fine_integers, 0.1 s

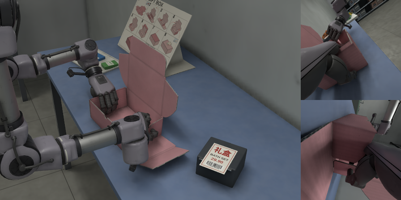R 480 -103 53, 88 23 -42, -18 97 16, 0, tips 16 35 110, 21 47 108, 5 46 63, -12 43 56, -28 40 51. L 397 119 21, -4 -21 -98, -6 98 -21, 16, tips 16 -33 122, 22 -63 124, 5 -64 124, -12 -65 121, -32 -65 109. Base. Camera -36 -938 802, 44 72 -54, 85 -52 0
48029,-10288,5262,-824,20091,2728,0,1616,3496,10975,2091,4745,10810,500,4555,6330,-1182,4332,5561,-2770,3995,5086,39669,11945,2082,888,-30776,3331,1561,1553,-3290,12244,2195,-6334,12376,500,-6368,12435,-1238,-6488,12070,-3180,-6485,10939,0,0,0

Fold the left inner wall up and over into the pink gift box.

47648,-10231,4271,-988,19619,2713,1,1947,5709,9617,1983,3243,9636,500,4557,6321,-1162,4337,5553,-2749,4002,5079,39512,12183,2172,905,-30571,4817,61,1753,-5691,11344,2100,-5186,12080,500,-5429,12145,-1260,-6346,12058,-3179,-6083,10839,-5,13,0
